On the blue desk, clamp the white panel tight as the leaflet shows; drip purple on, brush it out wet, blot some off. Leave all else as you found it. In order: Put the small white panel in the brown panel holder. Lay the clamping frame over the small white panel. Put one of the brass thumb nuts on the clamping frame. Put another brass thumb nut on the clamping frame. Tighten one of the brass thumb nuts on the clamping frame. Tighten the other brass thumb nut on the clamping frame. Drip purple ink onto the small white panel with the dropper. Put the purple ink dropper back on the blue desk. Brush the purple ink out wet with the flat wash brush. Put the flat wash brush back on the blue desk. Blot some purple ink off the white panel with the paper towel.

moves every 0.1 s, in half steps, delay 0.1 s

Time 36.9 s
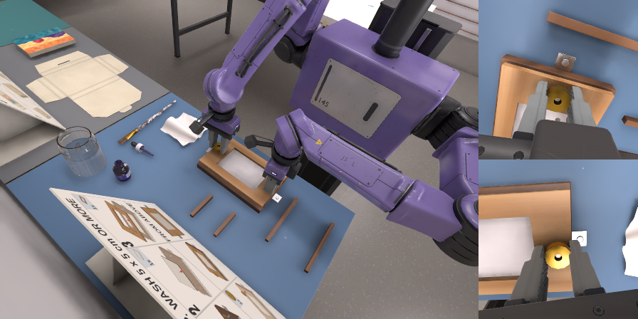C551 R502643375501600500414501550041e548524404 L541645346500600500449500414040e605583293

L502500502500500500500
R502502502500486500500 L502500502500486500500
R502502500500460500500 L502500502500458500500e500492500
R502502500498424500500 L500500500500424500500
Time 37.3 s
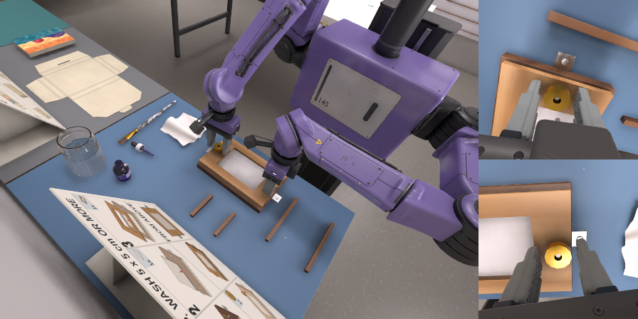C551 R502643375501600500412501547042e548524404 L540645346500600500453500412042e605583293

R500502500498392500500 L500500500500392500500
R500502500498372500500e447488543 L500500500500372500500e498452508
R500500500498362502500 L500498500500362500500
R500500500498360502500 L500498500500358500500e498452512
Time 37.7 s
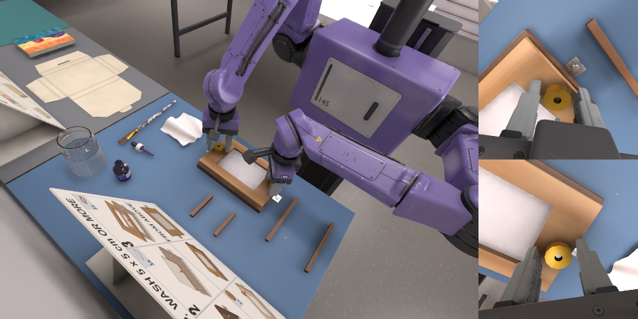C551 R502644375501600500401501487042e541522408 L540645346500600500513500401042e605577293

R500500500498358502500 L500498500500358500500
R500502500498358500500 L500500500500358500500
R500502500498358500500e436504547 L500500500500358500500e496444522
R500502500498360500500 L500498500500358500500
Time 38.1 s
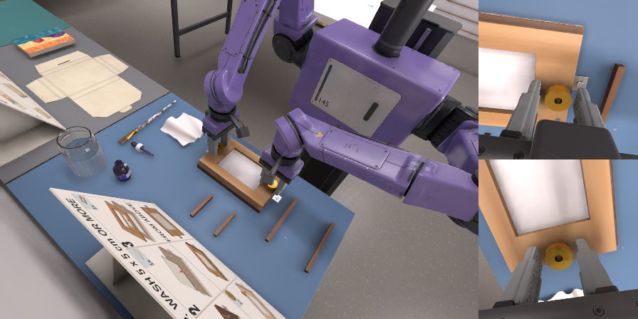C551 R502644375501600499443500418042e531521416 L541645346500600500582500443042e604568296

R500500500498360500500 L500498502500358500500e497448524
R500500500500360502500 L500498500500360500500
R500500500500360502500e436522549 L500500500500360500500
R500502500500358502500 L500498500500358500500
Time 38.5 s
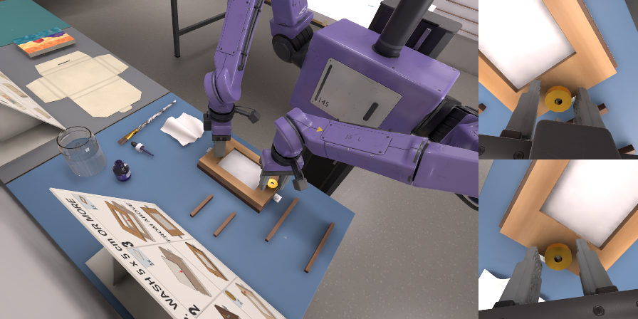C551 R502644375501600499522499403042e521523424 L540645346500600500598500522042e604559300

R500502500498360500500 L500498500500358500500e496444540
R500502500498360500500 L500498500500358500500
R500502500498360500500 L500500500500358500500
R500500500500358500500e438546545 L500500500500358500500e494446554
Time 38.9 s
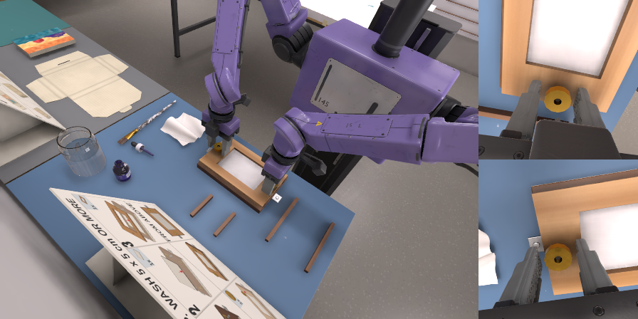C551 R502644375502600500587498451042e509528432 L540645346500600500549500587042e603549307

R500500500500358500500 L500500500502358500500
R500500500500360502500 L500498500502360500500
R500502500498360502500e449554541 L500498498500360500500e493454566
R500500500498360502500 L500498498500360500500
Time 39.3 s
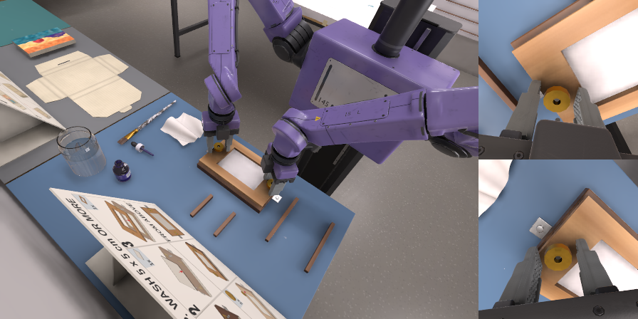C551 R502645375501600501595499532042e499536440 L540645346500600500469500595042e602540317

R500500500498360500500 L500500500500358500500
R500500500500358500500e461556531 L500500500500358500500e494466574
R500500500498358500500 L500500500500358500500
R500500500498368502500 L500500498500370500500
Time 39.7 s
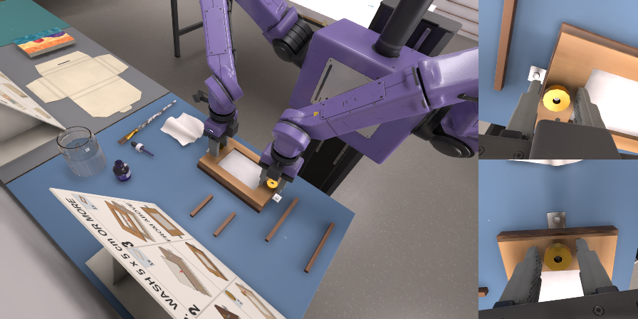C551 R502645375501600501540499592042e492545445 L540645346500600500409500540042e600533330

R500500500498388502500 L500500500500388500500e495484556
R500500500500418502460 L500500500500418500460
R500500500500454500460 L500500500500454500460e500498512
R500500498500482500460 L498498500500482502472
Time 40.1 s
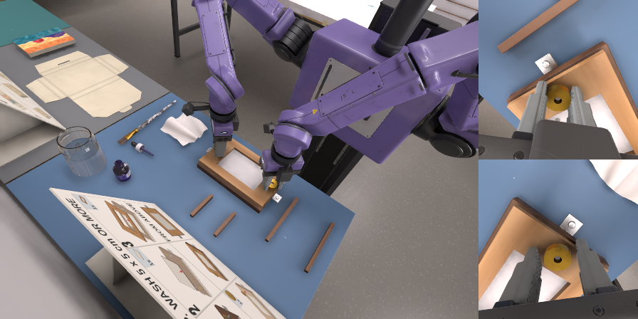C551 R502645375500600500479500598030e488552449 L541645346500600500402500479027e599530340

R500500500500496500490
R500500500500514500490 L498498498500516500500
R500500500500542500490e505490497 L498498498500542500500
R500500500500578500500 L498498500500578500500
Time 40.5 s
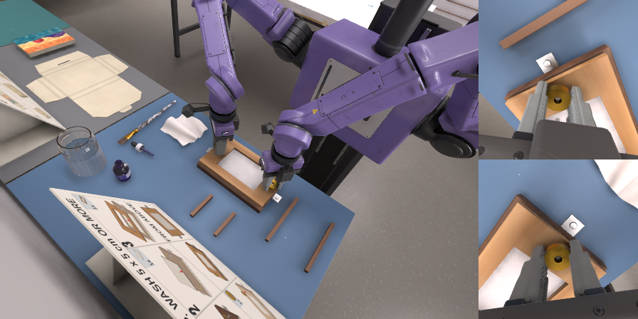C551 R502645375500600500478500598028e488553449 L541645346500600500402500478027e599530340

R500500500500608500500 L498498500500608500500
R500500500500628500500e524456480 L498498500500630500500e507524424
R500500500500638500500 L498498500502640500500
R500500500500642500500 L498498500502644500500
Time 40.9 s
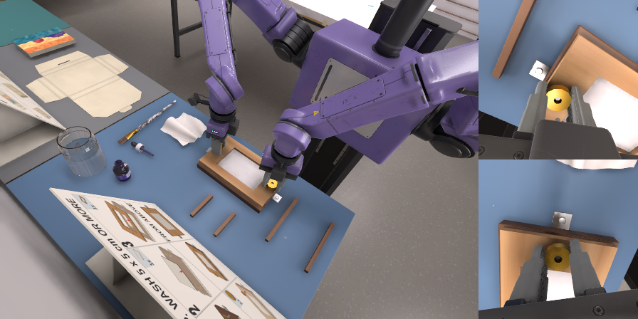C551 R502645375500600500539500592028e490548447 L541645346500600499408500538027e600532332

R500500500500642500500e541446467 L498498500502644500500e509544420
R500500500500642500500 L498498500500644500500
R500500500500642500500 L498498500500644500500e508552426
R502500500500642500500 L496498499502644500500
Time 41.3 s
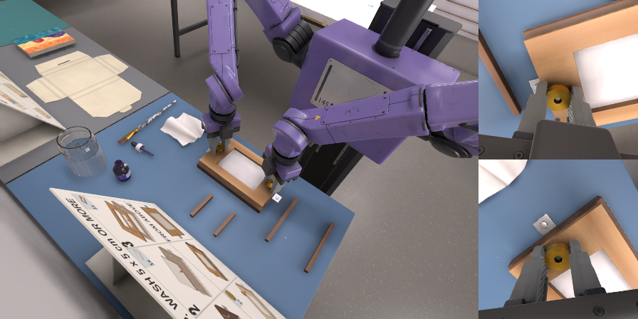C551 R502645375500600500594500533028e497539442 L541645346500600500466501594027e601539319

R502500500500642500500e556450454 L496498499502644500500
R502500500500642500500 L496498499502644500500
R502500500500642500500 L498498502502642500500e506562446
R502500500500642500500 L498498502502642500500
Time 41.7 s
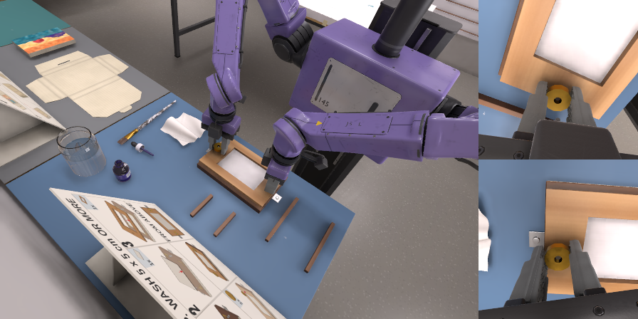C551 R502645375500600500588500452028e506530434 L541645346500600500548500588027e603548309

R502500500500640500500 L498498502502642500500e507564454
R502500500500640500500 L498498502502644500500
R502500500500640500500 L498498502502644500500e505564464
R502498500500642500500 L498498502502644500500
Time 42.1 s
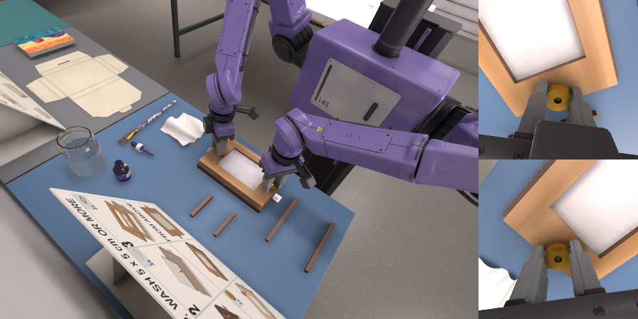C551 R502645375500600500524500403028e518524426 L541645346500600500597500524027e604558301

R502498500500642500500e557488456 L498498502500644500500e503562472
R502498500500642500500 L498498502500644500500
R502498500500640500500 L498498502500644500500e504558478
R502498500500640500500 L500498502500642500500
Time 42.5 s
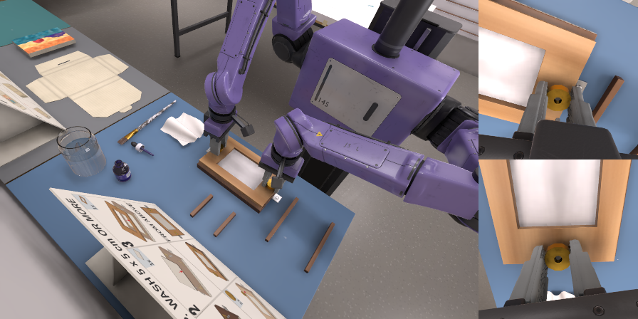C551 R502645375500600500444500417028e528522418 L541645346500600500583500444027e604567296

R502498500500640500500 L500498502502642500500e503560484
R502498500500642500500 L500498502502644500500
R502498500502642500500 L500498500502644500500e502558490
R502498500502632500500 L500498500500634500500
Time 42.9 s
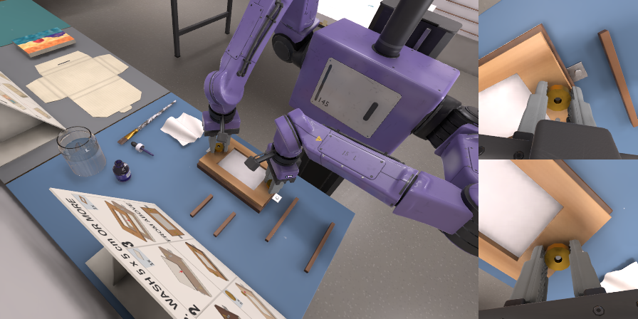C551 R502645375500600499401500486028e538522411 L541645346500600500515500401027e605577294

R502498500500612500500 L500498500500614500500e501544496
R502498500500580500500 L500498500500582500500
R500498500500546500500 L500498500500548500500
hold
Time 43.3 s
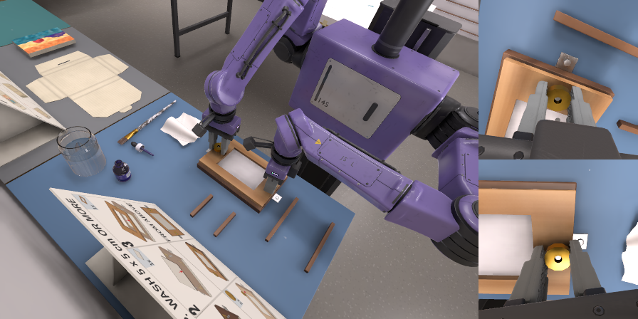C551 R502645375500600500412500547028e546524405 L541645346500600500454500411027e605584293

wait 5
R500496498
hold
hold
R500496498500500500514 L500498500500500500515
hold
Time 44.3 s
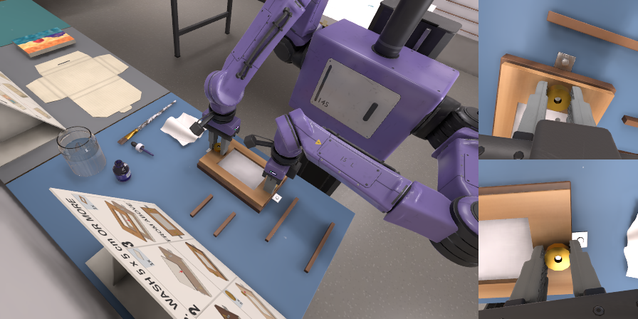C551 R502645375500600500414500551028e547525404 L541645346500600500449500414027e605585293

L500498500
R502500502
R502500502500494500500 L500500500500494500500
R502500502500472500500e484494511 L500500500500472500500
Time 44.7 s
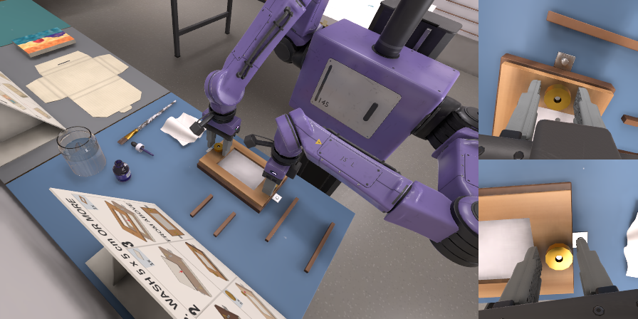C551 R502644375500600500414500551042e547524404 L541645346500600500449500414042e605585293

R500500500500442500500 L500500500500442500500e502482498
R500500500500408500500 L500500500500406500500
R498500500500380500500 L500500500500380500500e499462504
R500500500500366500500 L500500500500366500500
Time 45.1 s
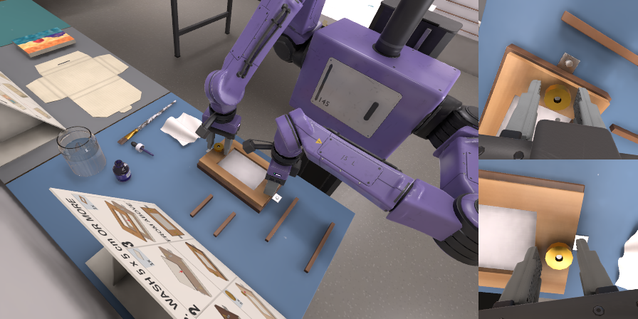C551 R502644375500600500403500525042e543523406 L541645346500600500475500403042e605582293

R500500500500360500500 L500498500500360500500
R500498500500360500500 L500498500500360500500e498448512
R500500500500358500500 L500498500500358500500
R500500500500358500500e440502549 L500500502500358500500e499450516
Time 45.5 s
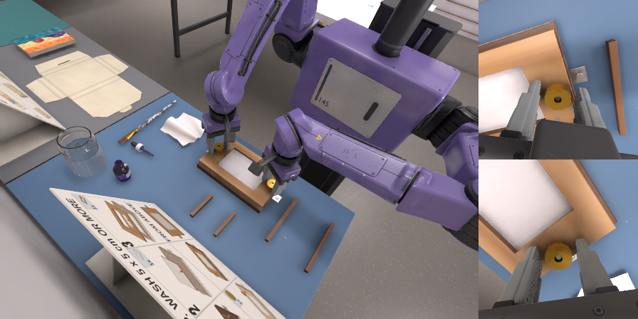C551 R502644375500600500415500448042e535522413 L540645346500600500552500414042e605573295

R500500500500358500500 L500498500500358500500
R500500500500360500500 L500498500500358500500e498446522
R500500500500360500500 L500498500500358500500
R500500500500360500500 L500500500500358500500e497446528
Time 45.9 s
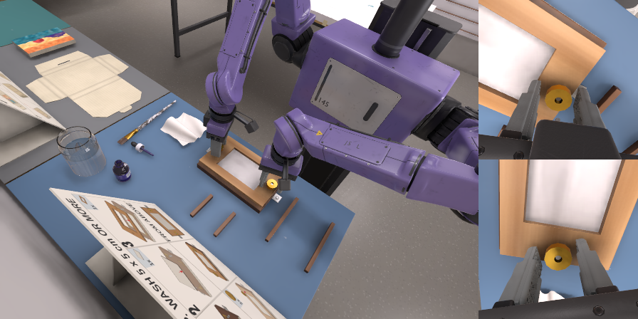C551 R502644375500600500482500402042e525522421 L540645346500600500598500481042e604564298

R500498500500360500500 L500500500500358500500
R500500500500360500500e432528554 L500498500500360500500e495446536
R500500500500360500500 L500498500500360500500
R500500500500360500500 L500498500500360500500e496446544
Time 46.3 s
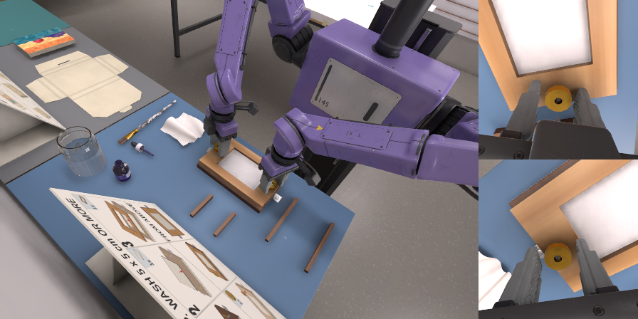C551 R502644375500600500568500427042e511527431 L541645346500600500574500568042e603552305

R500500500500358500500 L500500500500358500500
R500500500500358500500 L500500500500358500500e494446554
R500500500500358500500 L500498500500358500500
R500500500500360500500e445556544 L500498500500358500500e492452562
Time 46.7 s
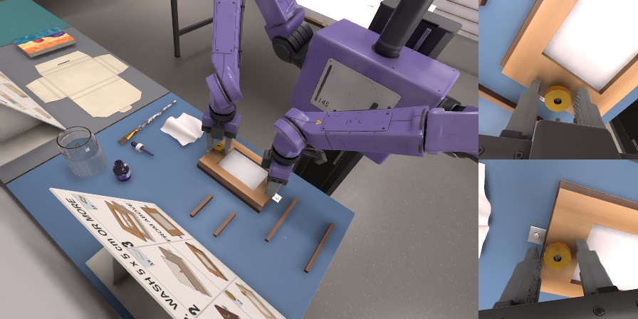C551 R502644375500600500600500491042e503533437 L540645346500600500510500600042e602545312

R500500500500360500500 L500498500500358500500
R500500500500360500500 L500500500500358500500
R500500500500360500500e461556533 L500500500500360500500e492462572
R500500500498360500500 L500500500500360500500
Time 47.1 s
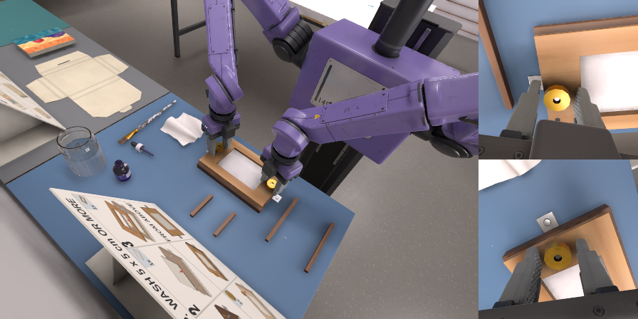C551 R502644375500600500574499567042e494542444 L540645346500600500433500574042e601536323

R500500500498362500500 L500500500500362500500
R500500500500376500500 L500498500500378500500e494478564
R500500502500398502500 L500498498500400500500
R500500500500436502500 L500500498500436502500
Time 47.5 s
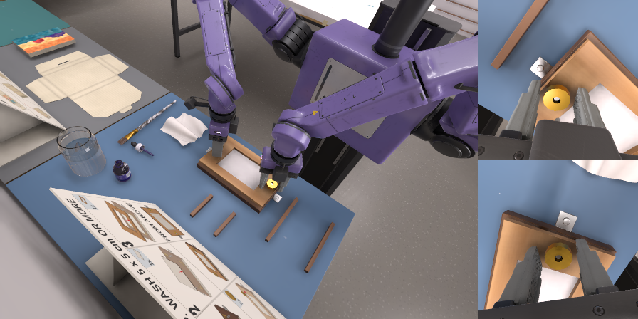C551 R502644375500600500503500600042e489551449 L540645346500600500400501503042e599531336

hold
hold
R502500500500500500460 L500498500500500500460
R500500500500500500460 L502498500500502500460
